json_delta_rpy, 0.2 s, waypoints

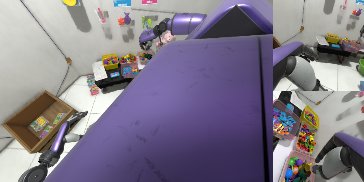R 660 -921 441, 13 -33 -94, 93 37 0, 1, tips 26 62 218, 28 102 220, 11 76 130, -17 70 116, -37 68 105. L 587 28 349, -26 -71 -66, -91 40 -8, 168, tips 26 18 216, 37 -182 218, 7 -183 219, -22 -184 213, -49 -181 180. Camera 209 -57 1093, 28 -43 -86, -83 -56 1

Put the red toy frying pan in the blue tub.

{"right": {"position": {"x": 5.5, "y": -9.9, "z": 1.1}, "rotation": {"roll": -1.5, "pitch": -0.4, "yaw": -0.5}, "grip": 0.01, "thumb": {"thumb_x": 0.0, "thumb_y": -0.6, "thumb_z": 0.5}, "index": {"index_x": -0.8, "index_y": 0.9, "index_z": 0.1}, "middle": {"middle_x": 0.0, "middle_y": -0.2, "middle_z": -0.1}, "ring": {"ring_x": 0.0, "ring_y": 0.1, "ring_z": 0.1}, "little": {"little_x": 0.4, "little_y": 0.0, "little_z": 0.1}}, "left": {"position": {"x": 0.2, "y": 0.1, "z": 0.0}, "rotation": {"roll": 0.0, "pitch": 0.1, "yaw": -0.1}}}
